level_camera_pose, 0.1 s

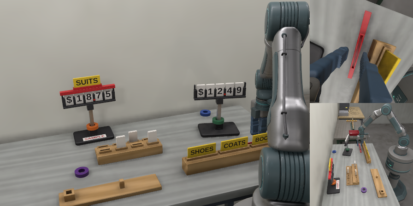R 399 696 1202, 0 100 0, 28 0 -96, 36. Base. Camera 747, -1 40 92, 100 4 0
R600674550500600500528500404036 B500500500

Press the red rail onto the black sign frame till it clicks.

R600674551500600500528500404036
